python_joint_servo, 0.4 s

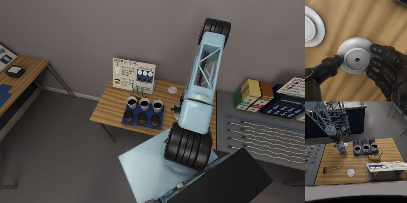R joints 48 71 2 120 5 -13 -32, 378 -321 64, 4 -1 -100, 94 -34 4, 56, tips 0 -39 176, 30 35 178, 0 40 178, -30 35 177. Torso joints 839. Base. Camera 1 168 1176, 47 -26 -84, -49 -87 0
arm.servo_j([0.843, 1.237, 0.039, 2.094, 0.081, -0.225, -0.561])
arm.gripper.move(0.056)
arm.move_thumb(0.000, -0.039, 0.176)
arm.move_index(0.030, 0.035, 0.178)
arm.move_middle(0.000, 0.040, 0.178)
arm.move_ring(-0.030, 0.035, 0.177)
torso.move(0.839)
base.move(0.000, 0.000, 0.000)

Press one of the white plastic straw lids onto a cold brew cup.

arm.servo_j([0.818, 1.103, 0.038, 2.179, 0.093, -0.176, -0.544])
arm.gripper.move(0.041)
arm.move_thumb(0.000, -0.037, 0.176)
arm.move_index(0.030, 0.036, 0.178)
arm.move_middle(0.000, 0.035, 0.178)
arm.move_ring(-0.030, 0.036, 0.178)
